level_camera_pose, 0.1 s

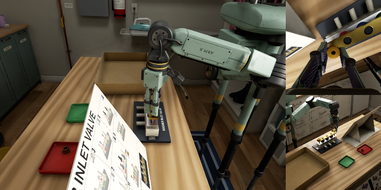R 53 366 522, 0 100 0, 45 0 89, 27. Base. Camera 1383, 2 52 85, 100 -4 0
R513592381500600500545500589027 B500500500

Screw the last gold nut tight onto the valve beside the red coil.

R513593381500600500545500589022
